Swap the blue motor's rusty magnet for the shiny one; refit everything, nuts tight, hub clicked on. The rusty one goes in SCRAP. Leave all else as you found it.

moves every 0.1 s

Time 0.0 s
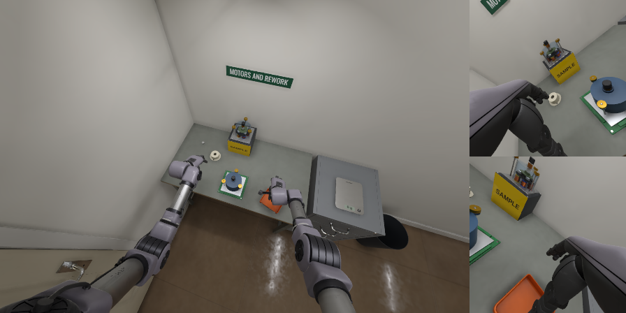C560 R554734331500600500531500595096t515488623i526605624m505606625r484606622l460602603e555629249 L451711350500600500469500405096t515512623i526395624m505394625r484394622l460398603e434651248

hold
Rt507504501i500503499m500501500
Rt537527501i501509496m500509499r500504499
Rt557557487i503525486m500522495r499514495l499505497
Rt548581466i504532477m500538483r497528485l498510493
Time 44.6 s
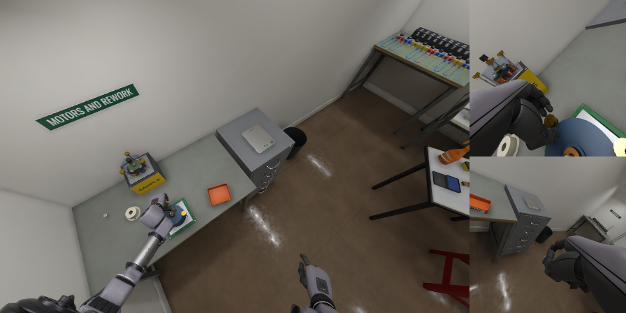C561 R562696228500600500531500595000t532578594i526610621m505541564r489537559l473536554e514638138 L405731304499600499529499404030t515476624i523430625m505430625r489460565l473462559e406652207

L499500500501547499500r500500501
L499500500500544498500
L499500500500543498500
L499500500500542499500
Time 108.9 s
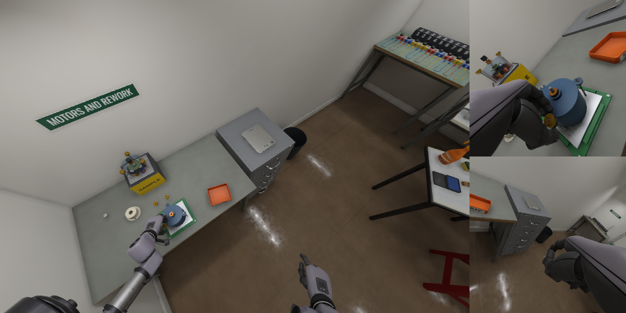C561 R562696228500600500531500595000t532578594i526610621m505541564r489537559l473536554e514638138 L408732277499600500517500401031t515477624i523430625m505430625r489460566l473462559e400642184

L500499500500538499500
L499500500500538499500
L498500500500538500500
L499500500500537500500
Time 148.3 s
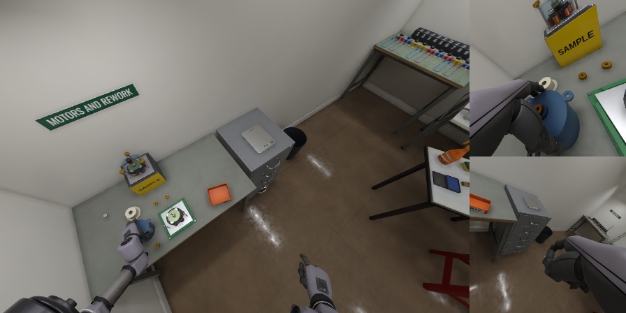C561 R563696228500600500531500595000t532578594i526610621m505541564r489537559l473536554e513638138 L376741271501600501578500438096t515497626i528379615m505375622r489460566l473462559e393641192

Lt509499502i500496497m500491496
Lt505500501i501493496
Lt499508498i501493495m500500501
Lt494519494m500502501
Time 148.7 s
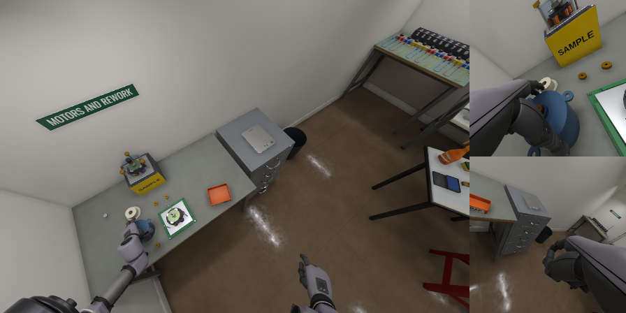C561 R563696229500600500531500595000t532578594i526610621m505541564r489537559l473536554e514638138 L376741271501600501578500438096t520502626i529371610m505369619r489460566l473462559e393641192

Lt494517495
Lt497506499i500501502
Lt500497502i500503503
Lt501496501i500502502
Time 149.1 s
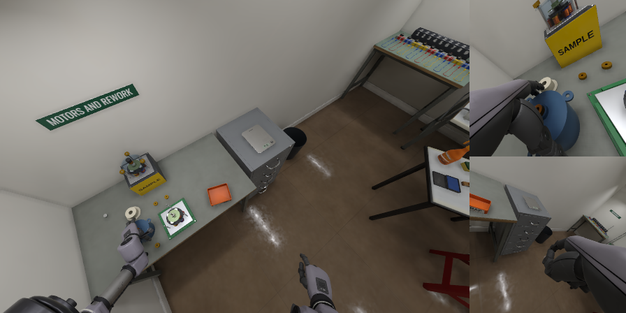C561 R563696228500600500531500595000t532578594i526610621m505541564r489537559l473536554e514638138 L376741271501600501578500438096t516512623i528372611m505370620r489460566l473462559e393641192

Lt501498501i500499500
Li500499499
L500499500i500499499
L500493500
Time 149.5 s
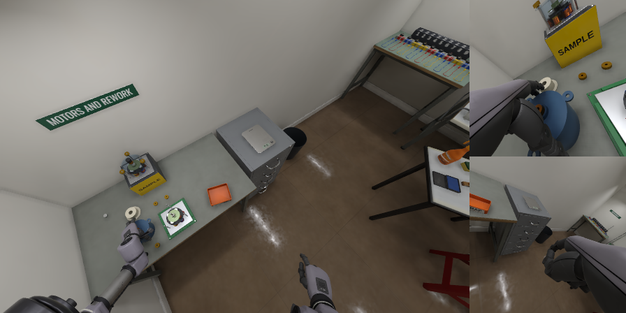C561 R563696228500600500531500595000t532578594i526610621m505541564r489537559l473536554e513638138 L376741271501600502578500438096t517510624i529371611m505370620r489460566l473462559e393641192

L499486500
L499477500
L500472500
L500474500
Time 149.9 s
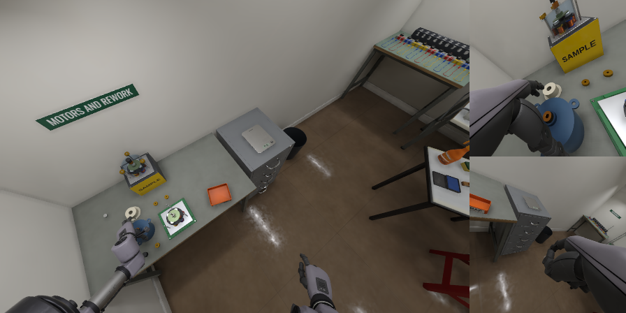C561 R563696229500600500531500595000t532578594i526610621m505541564r489537559l473536554e514638138 L376731271501600502578500438096t517510624i529370610m505370620r489460566l473462559e388637189

L500481500
L500490500
hold
L500500500
hold
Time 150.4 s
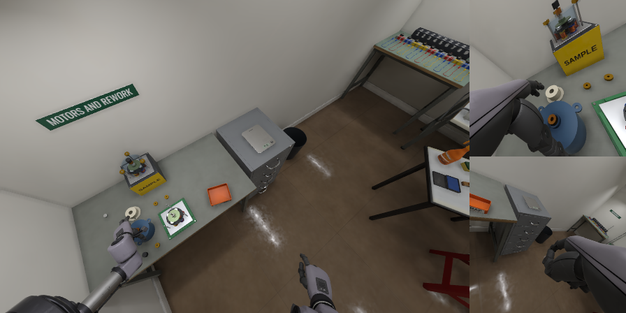C561 R563696229500600500531500595000t532578594i526610621m505541564r489537559l473536554e514638138 L376727271501600501578500438096t517510624i529370610m505370620r489460566l473462559e384633188

hold
Li500503503m500507503
Lt500501500i499511508m500539505
Lt499501500i498520512m500573486
Lt499502499i498521511m500571457
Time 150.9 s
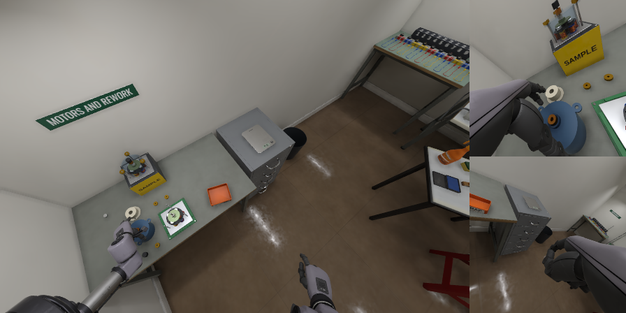C561 R563696228500600500531500595000t532578594i526610621m505541564r489537559l473536554e513638138 L376727271501600501578500438096t516511624i527381618m505416623r489460566l473462559e384633188

Lm500541452
hold
Lm500501491
Lt499500500m500500497
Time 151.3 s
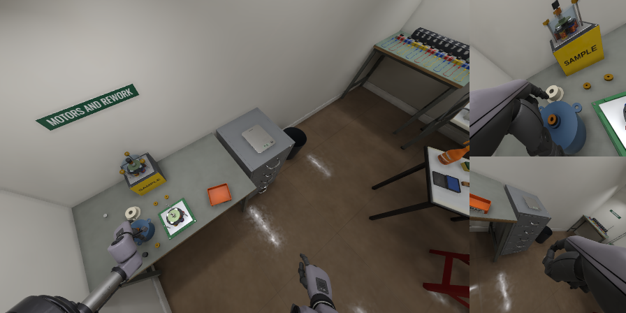C561 R563696228500600500531500595000t532578594i526610621m505541564r489537559l473536554e513638138 L376727271501600501578500438072t516512623i526395624m505456576r489460566l473462559e384633188

hold
hold
L505500503500503500500t500493502i500502501
L512500507500507500500t500489502i499505501
L521500512500512500500t500487501i499508501
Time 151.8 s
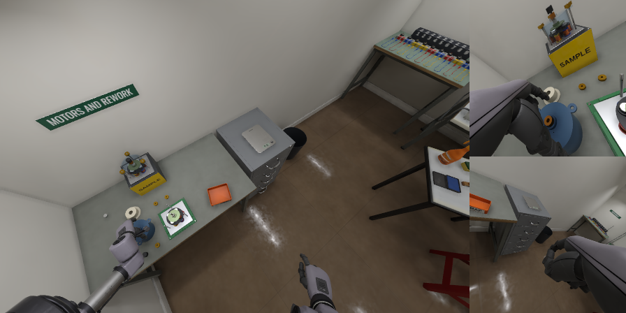C561 R563696228500600500531500595000t532578594i526610621m505541564r489537559l473536554e514638138 L379727273501600501574500433061t515504625i525399626m505456574r489460566l473462559e385634188

L529499516500516500500t500488497i499509500
L538499521500520500500t500490493i499510500
L544499525499524500500t500490489i499510496
L546499526499526500500t500491487i499510491
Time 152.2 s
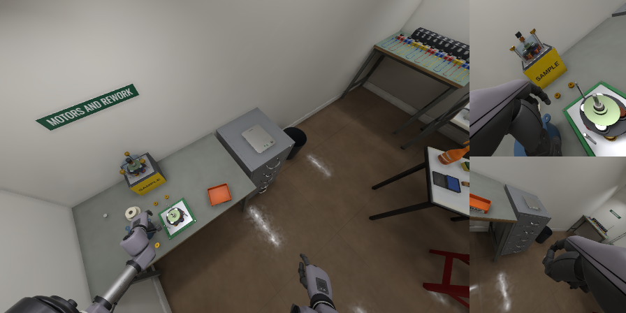C561 R563696228500600500531500595000t532578594i526610621m505541564r489537559l473536554e513638138 L395727282501600500550500414039t515489616i524414623m505456574r489460566l473462559e393640189

L545498526500526500500t500491491i499509487
L539499522500522500500t500493495i499509488
L532499518500518500500t500497498i499509493
L522499512500513500500t500497499i500504497
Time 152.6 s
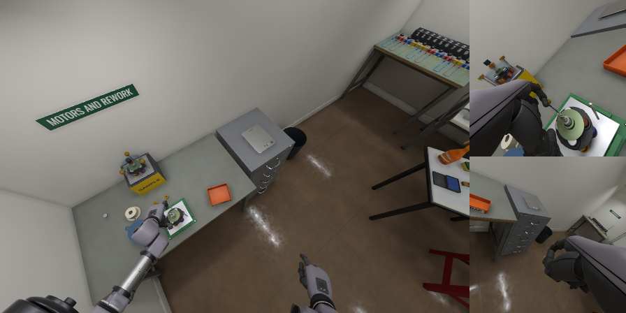C561 R563696229500600500531500595000t532578594i526610621m505541564r489537559l473536554e513638138 L411727290500600500523500403025t515481608i523426610m505456574r489460566l473462559e402646193

L514500508500509500500i500503500
L507500504t500496500i500502500
Lt501492499i500507498m500500498r500500498l500500498
L500500499500500500500t500501500i500501499m500501500r500500501l500500501
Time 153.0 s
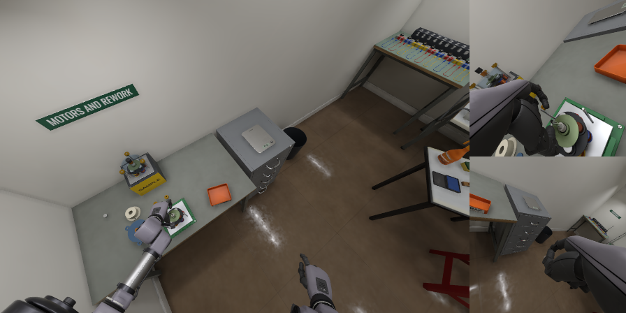C561 R563696228500600500531500595000t532578594i526610621m505541564r489537559l473536554e513638138 L413726292500600500518500402016t516475608i523431608m505456573r489460565l473462558e404648194

Lt500502501i500499501m500500501r500500501l500500501
Lm500500501
Lt500501500
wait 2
L499507499
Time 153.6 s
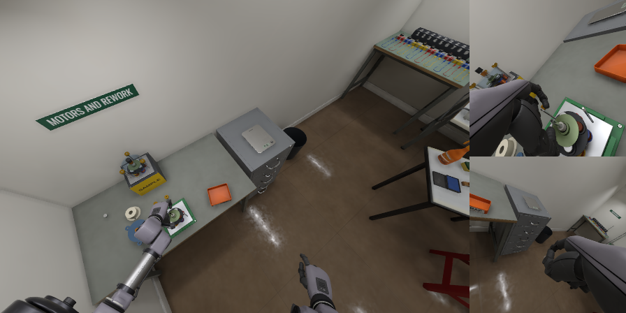C561 R563696228500600500531500595000t532578594i526610621m505541564r489537559l473536554e514638138 L413726292500600500518500402021t516478608i523428610m505456574r489460566l473462560e404647194

L499514499
L499523499
L500529500
L500528500
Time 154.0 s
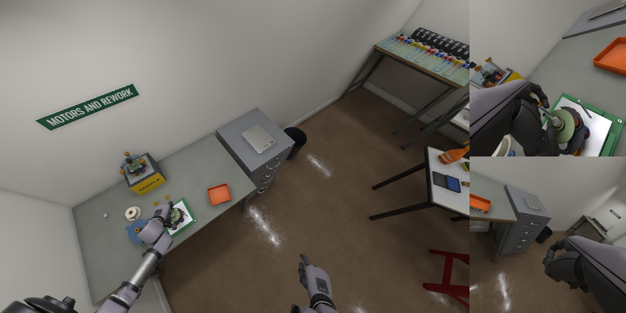C561 R563696229500600500531500595000t532578594i526610621m505541564r489537559l473536554e513638138 L413735291500600500518500402021t516479608i523428610m505456574r489460566l473462560e407649196

L500523500
L500516500
L500511500
L500506500
